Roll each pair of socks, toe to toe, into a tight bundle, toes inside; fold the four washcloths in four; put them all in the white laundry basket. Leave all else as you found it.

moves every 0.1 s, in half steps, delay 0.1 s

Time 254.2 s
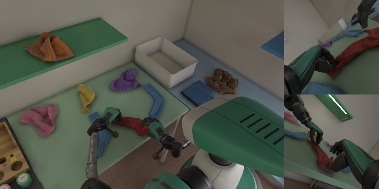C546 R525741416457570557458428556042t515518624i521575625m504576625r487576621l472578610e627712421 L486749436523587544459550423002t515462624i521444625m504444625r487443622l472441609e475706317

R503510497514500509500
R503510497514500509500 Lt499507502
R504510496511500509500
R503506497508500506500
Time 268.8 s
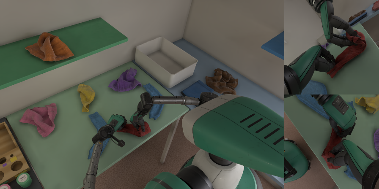C546 R520744416544587478422549539001t515537626i522554627m504553626r488547622l472549609e602697429 L494749424523587544459550423000t515459623i521446625m504447625r487451622l472449609e471705304

hold
hold
R500500500507502513500
R499502501513502526500t501516494i498489496m500495497r499502500l500502500
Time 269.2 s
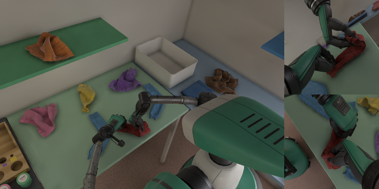C546 R520744416546586478422551537001t515537626i522554627m504553626r488547622l472549609e601697429 L494749424523587544459550423000t515459623i521446625m504447625r487452622l472449609e471705304

R500502503516502532500t500505497i499499498m500502498r499507500l500508501
R499502501515502530500t500504499i499500499m500501499r500507500l501506500e549502506
R499502501515502530500t500498499i500508500m500506499r501507500l500508500
R499502501515500527500t500500499i500502499m500503500r500505500
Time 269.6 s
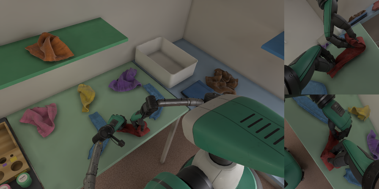C546 R518744417527596487414530542003t515537625i521556626m504555625r487552622l472555610e610698430 L494749424523587544459550423000t515459623i521446625m504447625r487452622l472449609e471705304

R499502501515500527500t500494499i500506498m500508499r500508500l500506500
R499502501513500529500t500497499i500500499m500502500r500504500l500503500
R500502500513500529500t500492499i500505500m500506500r500507500l500507500
R500502500515500527500t500496500m500502500
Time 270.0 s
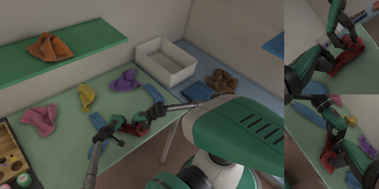C546 R517745418506600497411506544013t515533624i521561625m504562625r488560622l472561609e619700430 L494749424523587544459550423000t515459623i521446625m504447625r487452622l472449609e471705304

R499500499515500527500t500493501i500507500m500506500r500508500l500508500 L500498500
R500498500513500529500t500497501i500503500m500503500r500504500l500504500 L500492500
R500498500513500529500t500495500i500506500m500506500r500506500l500506500 L500490500
R500498500512502527500t500498500i500502500m500502500r500502500l500502500 L500488500
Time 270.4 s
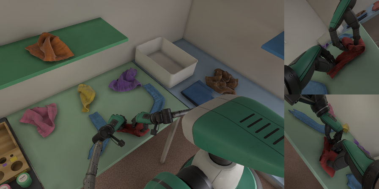C546 R516745418485599508412483543025t515527624i521567625m504566625r488567622l472569609e628702427 L494749424523587544459550423000t515460624i521446625m504447625r487452622l472449609e471705304

R500498500515502527500t500494500i500506500m500506500r500506500l500506500 L500488500
R503498500515500527500 L500488500
R504498499515500530500 L500492500t500502500i500498500m500497500r500490501l500495500
R507498496515500530500 Ll500492500
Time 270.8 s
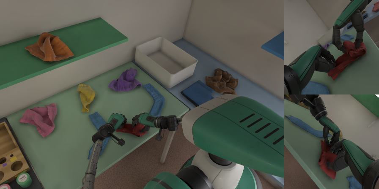C546 R516744418465592517417461541035t515522624i521572625m504572625r488573622l472575610e635705424 L494746424523587544459550423000t515461624i521446625m504447625r487452622l472449609e470704304

R510498496516500532500e535516473 Lm500497500r500494500l501495500
R509498497516502532500 Lr500499499l500496500
R509500497516502532500 Ll500498500
R509500497515500527500
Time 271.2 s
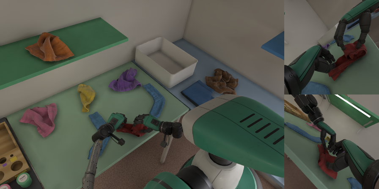C546 R517743418445579527429439535038t515521624i521573625m504573625r488574622l472576610e643709418 L494746424523587544459550423004t515463624i521444625m504444625r487443622l473443609e470703304

R506500497509500519500
hold
hold
hold
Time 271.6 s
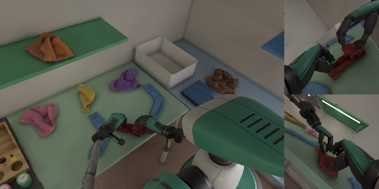C546 R518743417435569531438428531038t515521624i521573625m504573625r488574622l472576610e646713413 L494746424523587544459550423004t515463624i521444625m504444625r487443622l472441609e470703304

R501500499t500502500i500498500m500498500r500498500l500498500
R503502497t501505500m500499500r500494500l500494500
R504504499501502499500t500503500m500498500r500498500l501499500
R504506499t500505500i500495500m500495500r500495500l501495500
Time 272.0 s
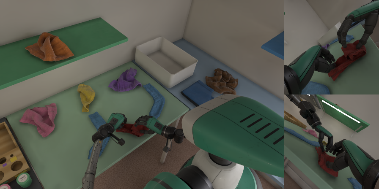C546 R518743417435569532438428531033t515524624i521572625m504572625r488570622l472572610e647713413 L494746424523587544459550423004t515463624i521444625m504444625r487443622l472441609e470703304

R503504497
R503504497499502499500t500504500i500495500m500495500r500495500
R501504499496502490500t500503500i500495500m500495500r500496500l500496500
R500504500491500481500t500503500i500498500m500499500r500495500l500495500
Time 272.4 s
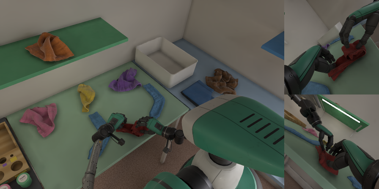C546 R519744417437570533438429532023t515528624i521566625m504566625r488566622l473569610e647713412 L494746424523587544459550423004t515463624i521444625m504444625r487443622l472441609e470703304

R500504500489500480500t500501500i500498500m500499500r500498500l500498500
R500504500488500478500t500499500r500496500l500496500 Li500499500r500499500
R499502501488500476500t500504499i500497499m500498500r500496500l500496500 L497496497
R496500501485498473500t501509497i499494498m500496499 L493490496500502500500t500501500m500499500r500499500l500499500
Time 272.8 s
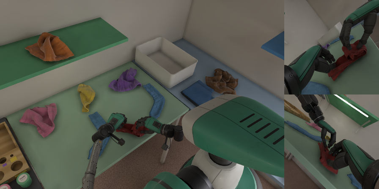C546 R519745417448581527428442537018t515531624i521564625m504565625r488562622l473564610e644711416 L494746424523587544459550423004t515463624i521444625m504444625r487443622l472441609e470703304

R493500501484498471500t501512497i499493498m500496499 L492488494r500499500
R494500503484500471500m500497499r500499500l500498500 L492490494500502500500t500502500i500499500m500498500r500499500l500498500
R494500503485500473500i500497500r500499500e462480527 L492490494t500501500m500499500
R494500503485500473500t500503499i500497500m500498500r500498500l500498500 L490488495500502500500t500501500i500498500m500499500r500499500
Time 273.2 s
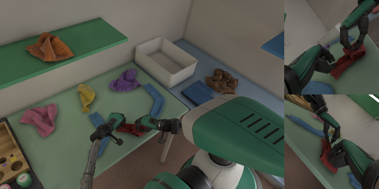C546 R518746417467593517418462542001t516542621i520557623m504561624r488559622l473560610e638707421 L492744423524587544458550424007t515464624i521443625m504442625r487442622l472440609e470703303

R494500503484500471500m500497500r500498500l500498500 L492488497
R493502501484500471500r500497500 L492490494500502500500t500501500m500499500r500499500l500499500
R493500504487498471500t500500501l500498500 L492490494r500499500
R494500503485498473500t499498501i501500500 L492490494500502500500
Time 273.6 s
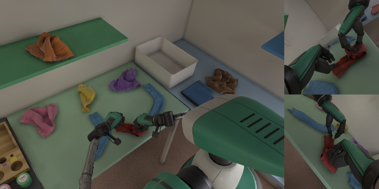C546 R518747417487599507412485545000t516543621i520555624m504558624r488556622l472558610e630704426 L490742422524587543457550424009t515465624i521441625m504441625r487441622l472439609e469702302

R496498501485500473500t499496502i500501501m500501501r500501500l500501500
R496496501485500473500t499493502i500504501m500503501r500504500l500504500
R496496501485500473500t499491503i500506502m500503501r500506500l500506500
R496496501487500474500t500492502i500505501m500503501r500506500l500505500
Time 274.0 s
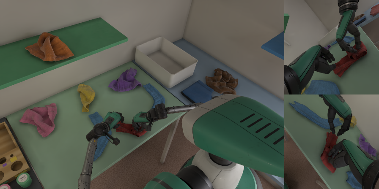C546 R517746417508600496411508545005t515538623i521557625m504560625r488558622l472560610e620702428 L490741422524587543457550425009t515465624i521441625m504441625r487440622l472438609e469701302

R497498503487500474500t500495501m500502500
R499498501488500476500t500497500i500503500m500503500l500502500 Lt500501500m500499500
R504496496491502484500t500497500i500504500m501504500r500503500l500503500 L497496494500502500500
R512498489496504493500i501504500r500502500 L496492490500504500500i500499500r500499500l500499500
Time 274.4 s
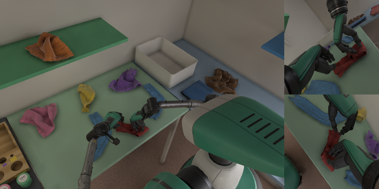C546 R518746417526596487415529544016t515531624i521562625m504563625r488562622l472564610e611701429 L490741421525587543457550425010t515466624i521441625m504441625r487440622l472438609e469701302

R516498488499504496500t500496500i501506500m501505500r500504500l500504500 L496492487
R517498486500504497500t500497500m500504500 L498492486500504500500t500501500m500499500
R517498486499506499500t500495500i500506500m500506500r500505500l500504500 L495492486500504500500
R516500488t500497500r500503500 L493492487500504500500i500499500r500499500l500499500
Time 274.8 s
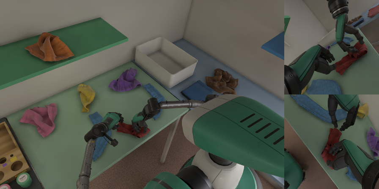C546 R521745415528595485417531546025t515528624i522568625m505568625r488567622l472568610e611701429 L489739419526587543454550426012t515467624i521440625m504440625r487439622l472437609e468701300

R516498488497504497500t500496500i499505500m499506500r500504500l500505500e508496503 L496494487500504500500
R516498488499504496500t500497500i499504500m499505500r500503500e507494504 L496492487500504500500m500499500
R516498488499506496500t500495500i499505500m499506500r500504500l500505500 L495492488500504500500
R517498486i500504500r500504500 L495492488
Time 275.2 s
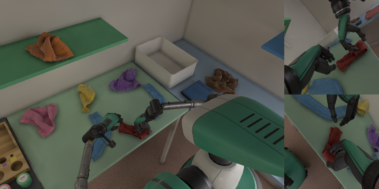C546 R524745412529594483419533548036t515523624i521574625m504575625r488571622l472573610e613700429 L488737416527587542452550427013t515467624i521439625m504439625r487439622l472436609e468700298

R516498485500504500500t500495500i500505500m500505500r500504500l500504500 L497496491500502500500t500501500
R516500485500504503500t500496500i500504500m500504500r500504500l500504499 L500498497
R517500486500506503500t500496500i500504500m501504500r500504500l500504499
R517500486501506501500t500496500i500504500m501504500r500504500l500504500
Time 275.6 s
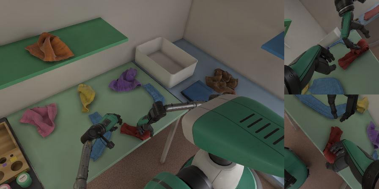C546 R528745409527595482421533551046t515518624i521579625m504580625r488576622l472578609e615701429 L487737415527587542451550428014t515468624i521439625m504438625r487439622l472436609e467700297

R516500485503504503500t500496500i501504500r500504500l500503500
R518500484503504503500t500496500i501504500m500504500r500504500l500504500
R519500485501504501500t500496500i501504500r500503500
R517498486501504501500t501496500i500504500m500503500r500504500l501503500
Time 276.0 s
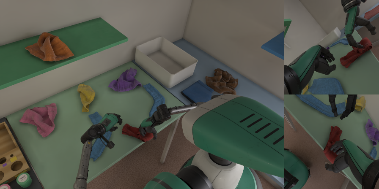C546 R531745406524595483422530555056t514514624i521584625m504585625r487581622l472583609e619701429 L487737415527587542451550428014t515468624i521439625m504438625r487439622l472436609e467700297

R517500486501504501500t501496500i500503500m500503500l501502500
R516500485501504501500m500502500l500502500
R510500490501504501500r500501500
Ri499500500m500499500
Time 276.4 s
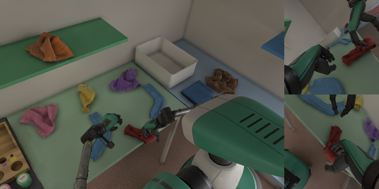C546 R535744403522596484423528557063t515509624i521587625m504588625r487584622l473586609e622702429 L487737415527587542451550428014t515468624i521439625m504438625r487439622l472436609e467700297

Ri499499500m500498500
Ri500498500
Ri500498500m499498501
Ri500498500m499498501
Ri500498500
Rm500498500
Rr500501500l500501500
R501502499505500509500
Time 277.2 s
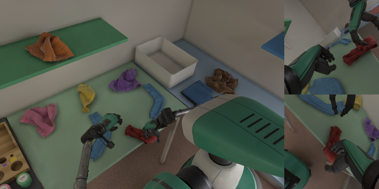C546 R535744403522596484423528558060t515509624i521584625m503585626r487584622l472586609e622702428 L487737415527587542451550428014t515468624i521439625m504438625r487439622l472436609e467700297

R503506497514500517500
R506508495518502522500i500501500m500501500
R506506495518502522500
R506506495516500523500
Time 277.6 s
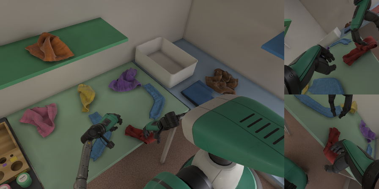C546 R535745403512599492421515560059t515509624i521584625m504584626r487585622l472587609e627702428 L487737415527587542451550428014t515468624i521439625m504438625r487439622l472436609e467700297

R504508496516500523500t500499500i500501500m501501499r500501500
R504508496516502520500
R504508496516502520500
R504508496519502523500m500501500e526502490
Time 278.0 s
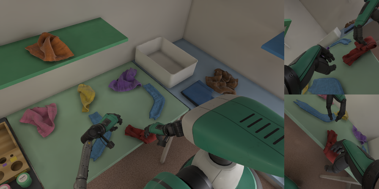C546 R535747403495600504421494561061t515509624i521585625m504585625r487586622l472587609e634704425 L487737415527587542451550428014t515468624i521439625m504438625r487439622l472436609e467700297

R503506497520502525500m500500501e524504488
R501508499520502525500
R501508499519502523500t500501500r500499500
R501508499520504525500
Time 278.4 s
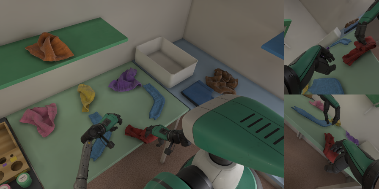C546 R535748402478596518425472559061t515508624i521585625m504585625r487586622l472587609e639705423 L487737415527587542451550428014t515468624i521439625m504438625r487439622l472436609e467699297

R501508499520504525500i500499500
R501508499520502525500
R500508500520502525500r500498500l500498500
R499508501519502523500t500501500i500499500m500499500r500499500l500499500
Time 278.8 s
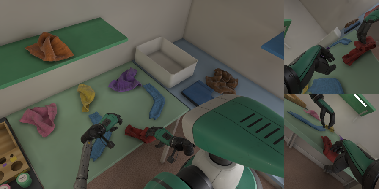C546 R535750402462587532433450555060t515509624i521584625m504585625r487585622l472587609e643708419 L487737415527587542451550428014t515468624i521439625m504438625r487439622l472436609e467699297

R496506501518500522500t500502500i500499500m500498500r500499500l500498500
R496506504519500520500t500504500i500498500m500499500r500495500l500495500e496512493
R497506503519500520500t500502500m500498500r500499500l500499500
R496506504518500519500t500503500i500498500r500495500l500496500
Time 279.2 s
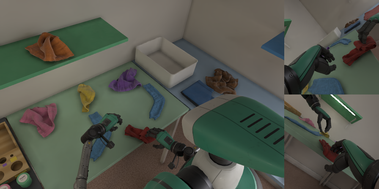C546 R534751403449574543443433547057t515511624i521583625m504584625r487583622l472584609e644711416 L487737415527587542451550428014t515468624i521439625m504438625r487439622l472436609e467699297

R496506504516500520500t499500500m500498500r500501500l500501500
R497506506518502522500
R497506503516502520500t500501500i500498500m500498500r500501500l500501500
R496506504512500513500t500504500r500495500l500495500
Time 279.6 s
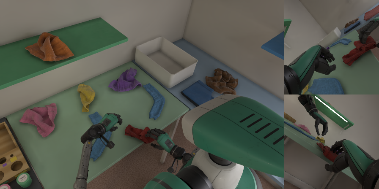C546 R533752404438559552455419538054t515512624i521581625m504582626r487581622l472583609e642715414 L487737415527587542451550428014t515468624i521439625m504438625r487439622l472436609e467700297

R494504505507500507500t500501500m500498500r500498500l500498500
R494502505504500504500t500503500i500498500r500495500l500495500
R496502507503500503500t500507499i500496500m500497499r500496500l500496500
R497500506t500504500m500495500r500497500l500498500
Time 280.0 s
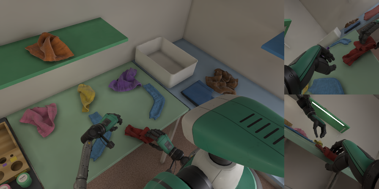C546 R532752405434551555461414533050t515515624i521580625m504580626r487578622l472580609e640717412 L487737415527587542451550428014t515468624i521439625m504438625r487439622l472436609e467700297

R499496501i500498500m500498500r500497500l500497500
R500496500i500499500
R500496500t500504500i500495500m499495500r500495500l500496500
R499496501l500496500
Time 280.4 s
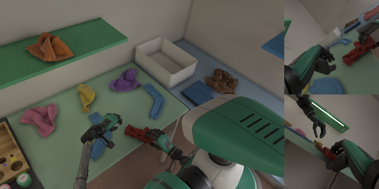C546 R531752406434550555461414532043t515519624i521576625m505577625r487574622l472575609e640717413 L487737415527587542451550428014t515468624i521439625m504438625r487439622l472436609e467700297

R499496501t500504500i500494500m500493500r500494500l501495500
R500496500t500504500i500495500m500495500r500495500l501495500
R501496499t500506500i500494500m500495500r500494500l500495500
Rt500506500m500495500r500494500l500495500
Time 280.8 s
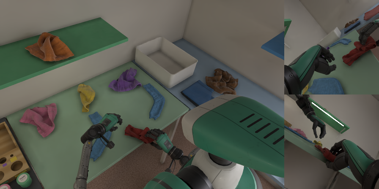C546 R531751406434550555461414532031t515523624i521570625m504570625r487568622l473570609e640716413 L487737415527587542451550428014t515468624i521439625m504438625r487439622l472436609e467700297

R503498500t500505500i500494500m500495500r500494500l500495500
R503498500t500504500m500494500r500494500l500495500
R501498499t500504500i500495500m500494500r500494500l500495500
R501498499t500504500i500495500m500494500r500494500l500495500
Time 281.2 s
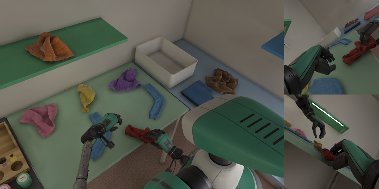C546 R531751406434550556461414532019t515530624i521563625m504564626r487561622l472564609e641716413 L487737415527587542451550428014t515468624i521439625m504438625r487439622l472436609e467700297

R501498499t500504500i500495500m500494499r500494499l500495500
R501498499t500505500i500494500m500493499r500494499l500495500
Rt500505500i500494500m500493499r500494500l500495500
Rt500506500i500493500r500495500l500495500
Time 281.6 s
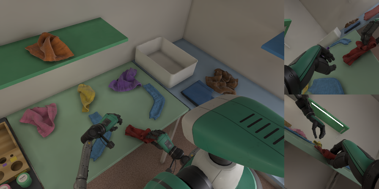C546 R532750406434550556461414532010t515533625i521559626m504558626r487554622l472557609e641716413 L487737415527587542451550428014t515468624i521439625m504438625r487439622l472436609e467700297

Rt500507499i500492499m500493499r500495500l500494500
Rt500508499i500490498m501492499l500495500
Rt500507498i500492498m501496498
Rt501514496i499489497m501494497
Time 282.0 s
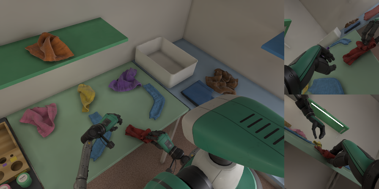C546 R532750406434550556461413532006t515534626i521556627m503556628r487550623l472551609e641716413 L487737415527587542451550428014t515468624i521439625m504438625r487439622l472436609e467700297

Rt501520494i498486496m500492496
Rt501521493i498486495
hold
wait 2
R499500501492498491500
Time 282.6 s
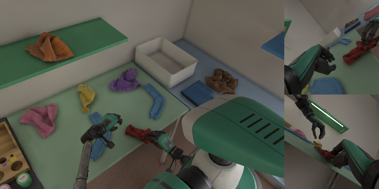C546 R532750406434550556462413532004t514535626i520554627m503556627r487549623l472549609e641716413 L487737415527587542451550428014t515468624i521439625m504438625r487439622l472436609e467700297

R497494503485496481500e507480516
R497492503481496477500
R497490503481496477500
R496488504481496477500
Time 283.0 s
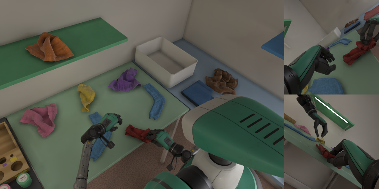C546 R531749406440563548450423539004t514535626i520554626m503555627r487548622l472549609e642713415 L487737415527587542451550428014t515468624i521439625m504438625r487439622l472436609e467700297

R496488504482496478500
R496488504481498480500
R496488504482496478500
R493488504481494474500
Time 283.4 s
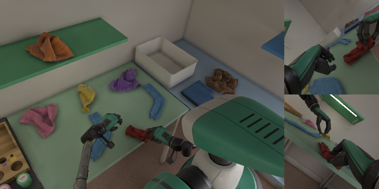C546 R531747407450578538438438548004t514535626i520553626m503555627r487548622l472549609e643709418 L487737415527587542451550428014t515468624i521439625m504438625r487439622l472436609e467700297

R491490505480490472500e488470525
R491490505481490471500e485468528
R493488507481490471500e481470526
R491490505480488470500
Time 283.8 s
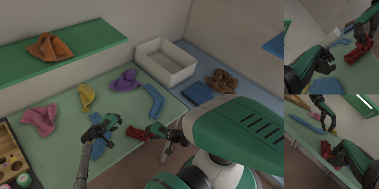C546 R529746408466591524424458550004t514534626i520553626m503554627r487548622l472549609e641703423 L487737415527587542451550428014t515468624i521439625m504438625r487439622l472436609e467699297

R490490507480488470500
R488490505480490470500
R488492505480490470500
R488494505481490468500
